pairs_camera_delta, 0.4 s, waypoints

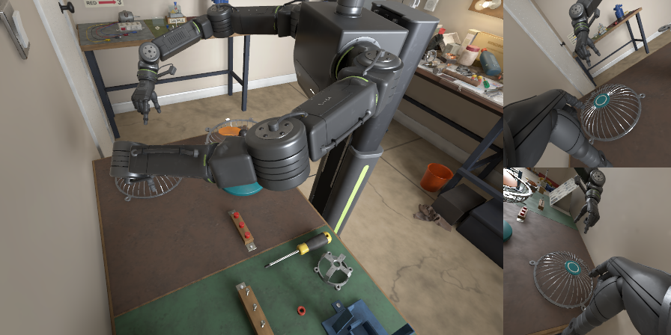R -340 -176 916, 5 83 56, -19 56 -81, 60, tips 13 -10 103, 13 87 104, 5 36 63, -8 34 55, -18 33 50. L -282 19 712, -2 59 81, 56 68 -48, 61, tips 13 11 103, 13 -89 104, 5 -37 63, -8 -34 56, -18 -33 50. Base. Camera 651, 6 -73 -68

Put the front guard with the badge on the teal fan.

R: position x=-8 y=+54 z=+50 rotation rx=+0.1 ry=-0.2 rz=+0.5 grip=+1 thumb thumb_x=+0 thumb_y=-1 thumb_z=+0 index index_x=+0 index_y=+2 index_z=+0 middle middle_x=+0 middle_y=+0 middle_z=+0 ring ring_x=+0 ring_y=+0 ring_z=-1 little little_x=+0 little_y=+0 little_z=-1 | L: position x=-8 y=+55 z=+49 rotation rx=-0.3 ry=-0.5 rz=+0.2 grip=+1 thumb thumb_x=+0 thumb_y=-1 thumb_z=+0 index index_x=+0 index_y=+0 index_z=+0 middle middle_x=+0 middle_y=+0 middle_z=+0 ring ring_x=+0 ring_y=+0 ring_z=+0 little little_x=+0 little_y=+0 little_z=-1 | base forward=+0 left=+0 turn_left=+0.0
